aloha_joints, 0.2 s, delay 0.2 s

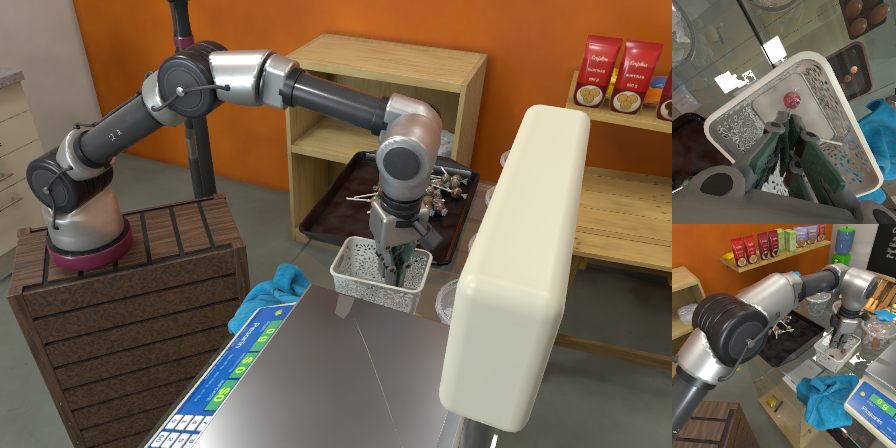R joints -50 49 52 4 82 49, 754 433 63, -10 0 -100, 0 -100 0, 3. Camera 1400 80 663, -77 30 -56, 36 93 0
[-0.875, 0.857, 0.905, 0.076, 1.437, 0.863, 0.02]

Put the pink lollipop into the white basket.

[-0.874, 0.859, 0.901, 0.077, 1.441, 0.868, 0.16]
